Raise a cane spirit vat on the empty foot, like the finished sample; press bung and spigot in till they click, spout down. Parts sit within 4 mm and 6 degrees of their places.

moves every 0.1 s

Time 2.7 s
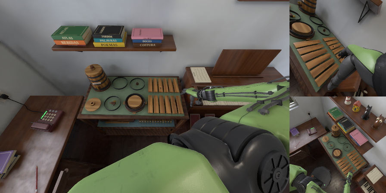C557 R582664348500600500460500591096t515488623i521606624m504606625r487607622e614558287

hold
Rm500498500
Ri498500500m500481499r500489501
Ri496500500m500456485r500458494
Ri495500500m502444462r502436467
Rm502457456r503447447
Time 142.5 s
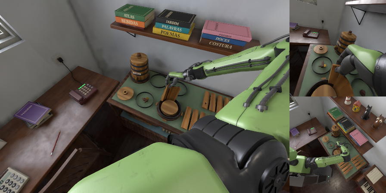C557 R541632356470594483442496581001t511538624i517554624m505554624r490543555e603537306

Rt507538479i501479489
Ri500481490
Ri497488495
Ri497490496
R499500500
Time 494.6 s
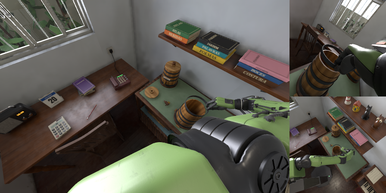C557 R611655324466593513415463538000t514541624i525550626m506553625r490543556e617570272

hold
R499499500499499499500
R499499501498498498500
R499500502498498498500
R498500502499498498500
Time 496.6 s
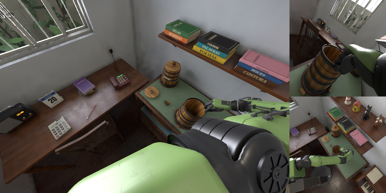C557 R611660323473596511414472543000t515541624i525550626m506553625r490543556e618568272

hold
hold
hold
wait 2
R500499500
Ri492476487m498476482
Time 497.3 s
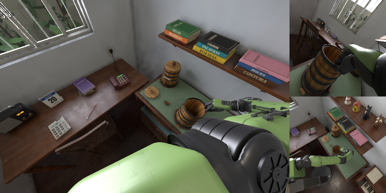C557 R611660323473596511414472543000t515541624i525550626m506553625r490543556e618569272

R500500500
hold
R500499500
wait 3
Rt508530485i495483492m498482488
Rt503509497i499495498m500494497
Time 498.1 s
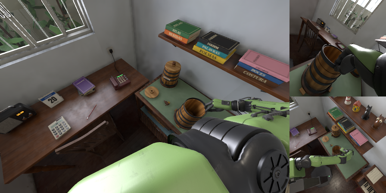C557 R611660323474596510414472543000t514540624i524551626m507553625r490543556e618568272

Rt500499500i500501500m500501500
Rt500498500i500502500m500502500
Rt500497500i500503500m499503499
R500500499t500496500i500504499m499503499
Rt500491500i499511499m499507499r500498505
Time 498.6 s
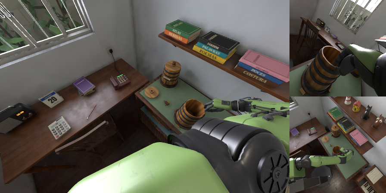C557 R611660323473596510415471543005t514536624i524555626m506558625r490543556e618569272

Rt500494500i499509499m500506500r500497506
Rt501496500i499505500m500503500r500497507
Rr500500505
Rr500500504
hold
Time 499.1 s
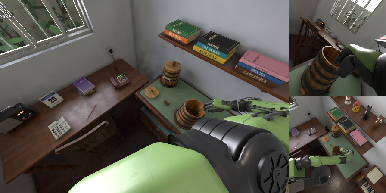C557 R611660323473596511415471543016t515531624i523562625m506562625r490540565e618569272

hold
R501495498500499503500t500494500i500506500m500506500
R503490497500499505500t500486500i500514500m500514500
R505490503503501505500t500481500i500519500m500519500
R506493511506503503500
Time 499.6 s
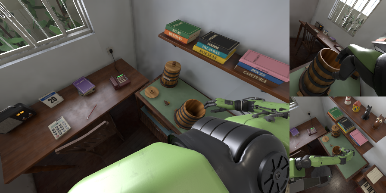C557 R613656324468594514417465543046t515517624i523578626m506577625r490540566e618570271

R508502520507507498500m500508500
R510510527507511493500
R512513529507514493500
R513512529506515494500
R513510526504516496500
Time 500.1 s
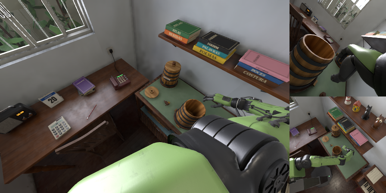C557 R619661339482594531425467557056t515511624i523582625m506582625r490540566e616576270

R513508523502517499500
R511508519500517501500
R509507517499517503500
R508506515499517505500
R506506514499516506500
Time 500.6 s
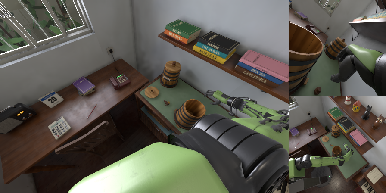C557 R625665349487593534449464578056t515511624i523582625m506582625r490540566e613583270

R503506514499515506500
R501507514499515507500
R500506513499513506500
R499505510499511505500
R499503507500507504500
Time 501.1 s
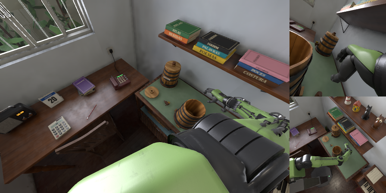C557 R625668355485592535474462589056t515511624i523582625m506582625r490540566e611588271

R499502504500504502500
hold
hold
hold
B504500500
B517500500
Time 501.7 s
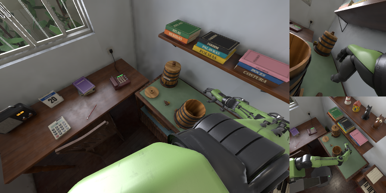C557 R625668356485592536476461589056t515511624i523582625m506582625r490540566e610589271

B532500500
B541500500
B541500501
B532500501
R501499497 B516500500
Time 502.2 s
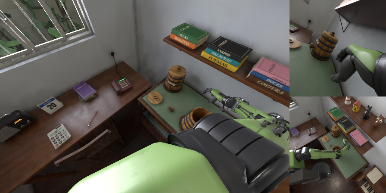C558 R626668355485592535476462589056t515511624i523582625m506582625r490540566e611589268

hold
hold
hold
hold
hold
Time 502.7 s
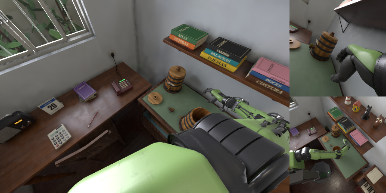C557 R625668356485592536476461589056t515511624i523582625m506582625r490540566e610589271

hold
hold
R501499498
hold
hold
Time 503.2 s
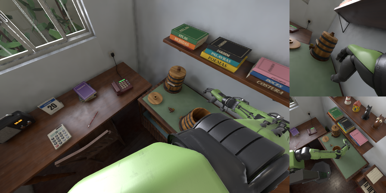C557 R625668356485592536476461589056t515511624i523582625m506582625r490540566e610589271

R496502506500502501500
R493503511501505502500
R487507519502509502500
R480511527502511500500
R475515530502511494500
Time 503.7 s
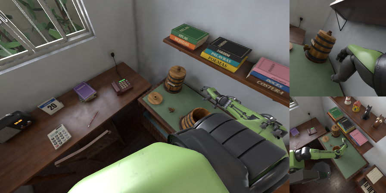C557 R619671364488591540488459590056t515511624i523582625m506582625r490540566e607594272

R473518530501510488500
R476519523498509484500
R480519514495506483500
R482520506493504483500
R480522502491503484500
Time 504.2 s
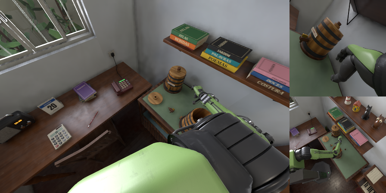C557 R609682374519592534490467594056t515511624i523582625m506582625r490540566e597606274

R472525499489503487500
R461526498488503491500
R454523500490502497500
R450518503494502503500
R449514505496503507500
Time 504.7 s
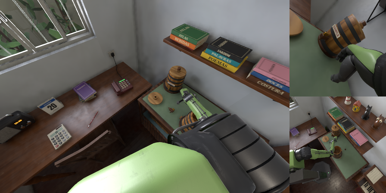C557 R588695374531594516492486599056t515511624i523582625m506582625r490540566e581618278

R449511507498503509500
R448508508499503511500
R448505509499504511500
R448503509498503510500
R447502508498502509500
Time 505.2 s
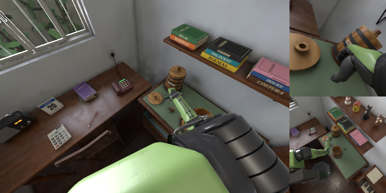C557 R559699379514598511501488599056t515511624i523582625m506582625r490540566e564624283

R447500507496502508500
R448498505495502507500
R453497503495501506500
R461498502495500504500
R472498501496500503500
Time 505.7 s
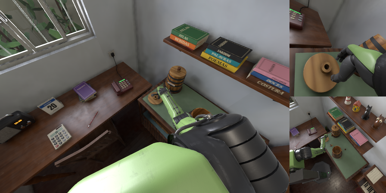C557 R533698381502600503504497600056t515511624i523582625m506582625r490540566e549625289

R483498500497500502500
R492499499
hold
hold
hold
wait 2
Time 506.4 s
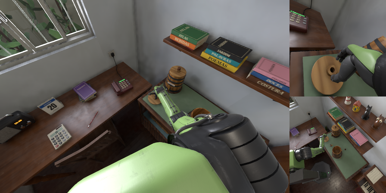C557 R528698381500600500504500600056t515511624i523582625m506582625r490540566e546625289

R500500500
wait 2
R500505501
R501511502500499500500
R501515501
R500516501500499500500
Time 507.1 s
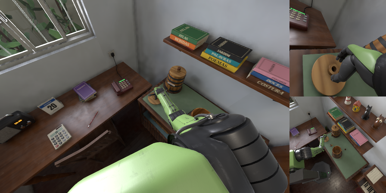C557 R528703381500600500503500600056t515511624i523582625m506582625r490540566e545624292

R500514500500498500500
R500510500
R501507499
R500505500
hold
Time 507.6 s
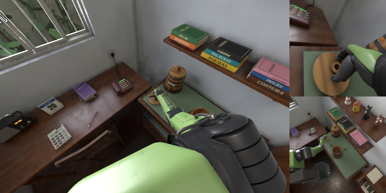C557 R528708382500600500501500600056t515511624i523582625m506582625r490540566e542623295

R500501500
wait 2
Rt500505500i500496500m500496500
Rt500506500i500495500m500495500
Rt500506500
Rt500504500i500495500m500495500
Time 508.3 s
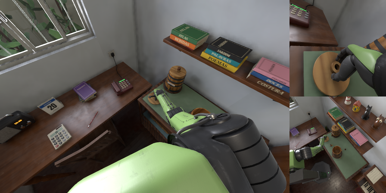C557 R528708382500600500501500600047t515516624i523578625m506578625r490540566e542623295

Rt500504500i500495500m500495500
Ri500495500
Rt500499500i500495500m500495500
Ri500495500m500496500
Ri500495500m500496500
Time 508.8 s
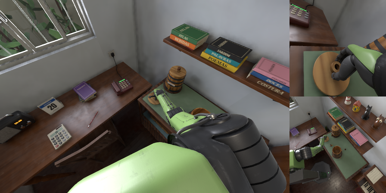C557 R528708382500600500501500600038t515517624i523570626m506570625r490540566e542623295

Ri500495500m500495500
Ri501500500
Ri500501500m500498500
Rt501518497i499492498m500494498r500501499
Rt503534491i498483495m500487494r500500497
Rt502530493i498485496
Rt503529492i498485495r500500497
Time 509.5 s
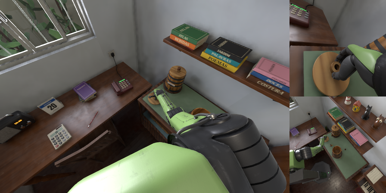C557 R528708381500600500501500600033t515520624i524567625m506567625r490540563e542623295

Rt503530491i498484495m499486494r500500497
Rt503531491
Rr500500497
Rr500501497
hold
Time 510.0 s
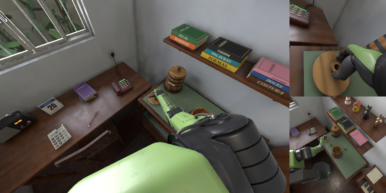C557 R528708381500600500501500600032t515520624i524567625m506567625r490540559e542623295

hold
R500499501r500501498
hold
hold
Rt504530491i497484495m500487495r500501499
hold
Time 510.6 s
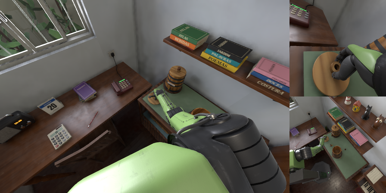C557 R528708382500600500501500600032t515520624i524567625m506567625r490542556e542622295

R501497500
R501493500
R500487500500501500500
R500481499499502500500
R500473501501503501500
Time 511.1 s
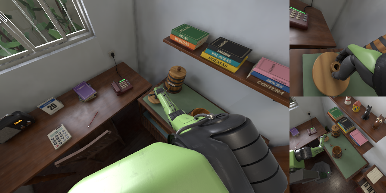C557 R528701381500600500504500600032t516520624i524567625m506567625r490543556e544624292

R499466507504505503500t503532489i498482494m499486494
R498463511506507506500t503537487i497480493m499484493
R498462513508509509500t504540484i497478492m499482492
R500463511508510510500t504542483i497477491m500481491
R500465509507511511500
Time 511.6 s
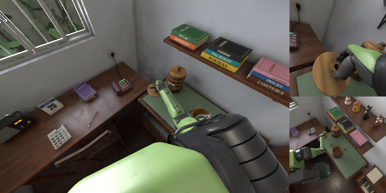C557 R527681388486598514520489597032t515521624i525567625m506567625r490543556e551625288

R502470506507511511500
R503473504506510511500
R504478501504509510500
R506482499503509508500
R506486498502507507500
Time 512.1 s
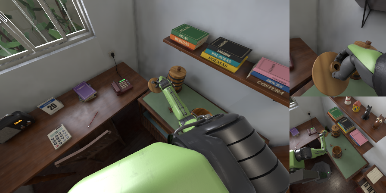C557 R529668389472593526540487591032t515520624i526567625m507567625r490543556e558625285

R505490498501506505500
R504494499501504503500
R503497499500502502500t507542483i495478492
R501498499500501501500
hold
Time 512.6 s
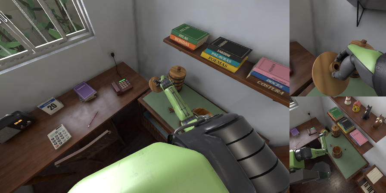C557 R531666389469591528545488588032t516520624i525567625m507567625r490543556e561625284

hold
hold
B496500500
B483500500
B468500500
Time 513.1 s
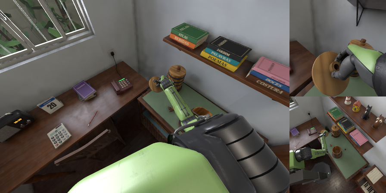C558 R531667388470591527545488589032t517520624i525567625m507567625r490543556e561624283

B458500499
B459500499
R501498497 B469500499
B485500499
B497500491
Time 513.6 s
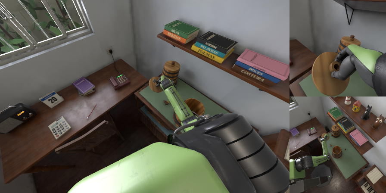C557 R531665390469591529545487588032t517520624i525567625m507567625r490543556e560625286

B501500475
R500500501 B501500457
R504497495 B500500445
R504497495 B500500440
B500500441
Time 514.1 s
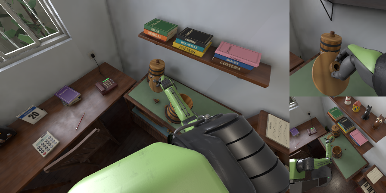C557 R531666389470591528545488588032t517520624i524567625m507567625r490543556e558625286

B500500450
B500500465
B500500484
R498498499
hold
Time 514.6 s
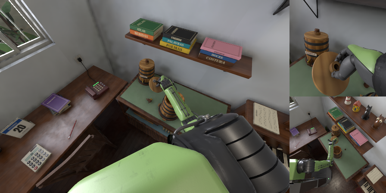C557 R531666389469591528545488588032t517520624i524567625m507567625r490543556e560625284

hold
hold
hold
Rt504542483m498482492
hold
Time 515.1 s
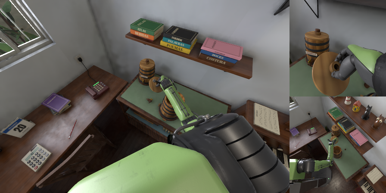C557 R531666389469591528545488588032t517521624i524567625m506567625r490543556e560625284

hold
R503498498500502501500
R508496496499505502500
R514493494499507503500
R518488493499509503500
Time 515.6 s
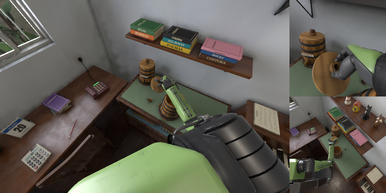C557 R535664387469590530552490585031t517521624i524568625m505566625r490543556e564624283

R519476493499510501500t503542483
R519465494499509498500
R517465493497505492500
R514471489493500487500
R513482486490498485500
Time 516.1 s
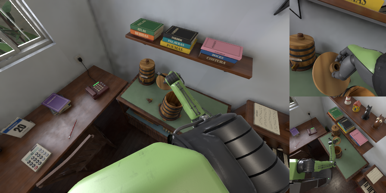C557 R545648382483595525559489580031t516521624i524567625m505566625r490543556e572620284

R513493483488497486500
R514498481487497487500
R514499479487497487500
R514499477486497488500
R514499474485499489500
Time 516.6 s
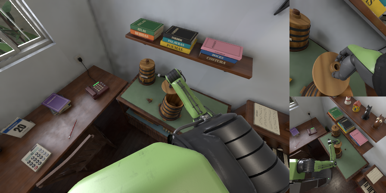C557 R554648370507600500553497585031t516521624i524568625m505566625r490543556e574618286

R514498470484501490500t503541483
R513497467485503492500
R509498470492508497500
R505500475500513501500
R502503482506514504500
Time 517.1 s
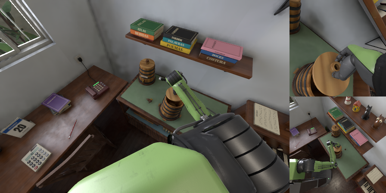C557 R560647354512598485565504576031t515521624i524568625m505566625r490543556e577618283

R500504488509512505500
R499505491509510505500
R499505492507509505500
R500504492505507504500
R501503493504505503500
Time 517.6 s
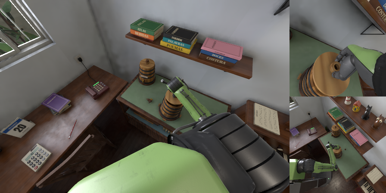C557 R559650350502600498576500565031t515521624i524568625m505566625r490543556e582618276

R501501495503504502500
R500500497
hold
hold
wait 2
Rt502541483i497476491
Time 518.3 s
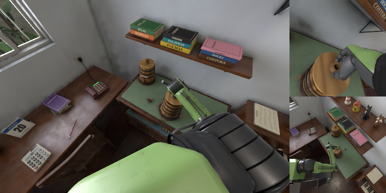C557 R559651349500600500578500563031t515521624i524568625m505566625r490543556e583617274

R499500499
hold
R500499499
hold
hold
